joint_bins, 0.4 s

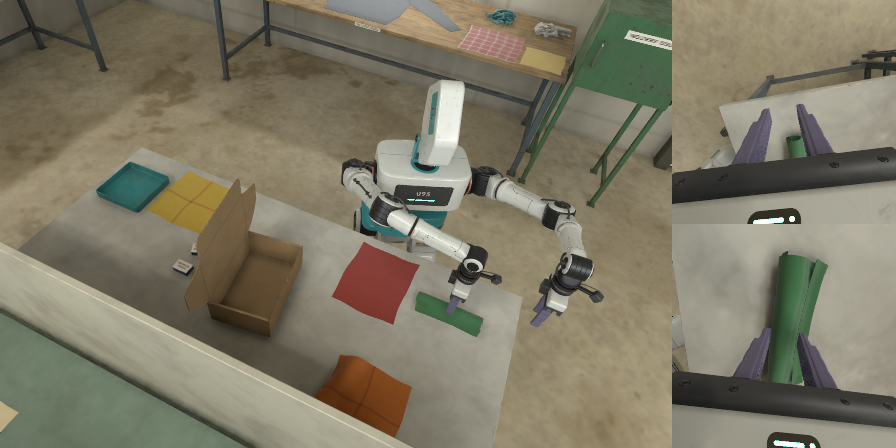R joints 113 -11 -110 59 -57 82 0, 475 99 51, 0 0 -100, 90 -43 0, 42. L joints 111 35 -91 55 -82 108 85, 571 320 158, 0 0 -100, 90 -44 0, 40. Torso joints 223. Base. Camera 1248 -383 1327, -65 5 -75, 0 100 7

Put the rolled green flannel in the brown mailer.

123 128 125 131 125 122 130 84 128 128 128 128 128 128 128 80 128 128 128 128
